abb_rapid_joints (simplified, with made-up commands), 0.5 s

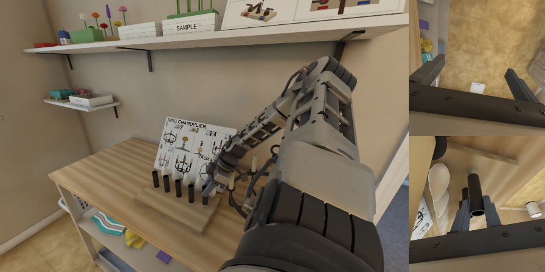R joints 12 116 -63 105 -16 25 93, 305 -508 947, 44 24 -87, -48 88 0, 24. L joints 149 14 -119 75 -34 98 -130, 398 66 1327, 0 0 -100, 0 100 0, 110. Torso joints 478. Base. Head -62 24. Camera 83 -82 1385, 43 -81 -41, -88 -47 0
T_ROB_R: MoveAbsJ [12.2,116.4,-62.9,105.5,-16.2,24.8,93.1], v10, fine, tool0;
T_ROB_R: g_MoveTo 24.3;
T_ROB_L: MoveAbsJ [149.2,13.9,-119.1,75.4,-33.6,98.3,-129.7], v10, fine, tool0;
T_ROB_L: g_MoveTo 110.0;
Set_torso [477.6];
Set_base [0.0,0.0,0.0];
Set_head [-62.0,24.0];

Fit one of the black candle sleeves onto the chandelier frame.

T_ROB_R: MoveAbsJ [21.8,125.2,-65.8,104.5,-19.1,49.4,75.3], v200, fine, tool0;
T_ROB_R: g_MoveTo 20.2;
T_ROB_L: MoveAbsJ [149.2,14.0,-119.1,75.5,-33.6,98.2,-129.7], v10, fine, tool0;
